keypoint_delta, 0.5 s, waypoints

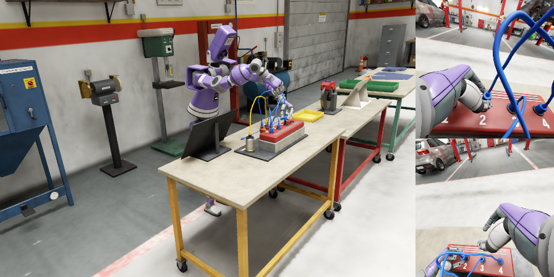R 419 394 1808, 39 76 52, 60 22 -77, 15, tips 15 26 124, 15 67 125, 6 43 74, -10 41 66. L 497 615 1936, -34 74 -59, -88 -3 47, 8, tips 16 -29 124, 16 -60 125, 7 -43 65, -10 -38 58. Base. Camera 791, -2 35 93, 100 7 0

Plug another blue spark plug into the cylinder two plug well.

R501500500497500503502502496t500500500i500501501m500500500r500500500 L501495499507501497493501505t500488496i502512496m500500500r500500500 B500500500
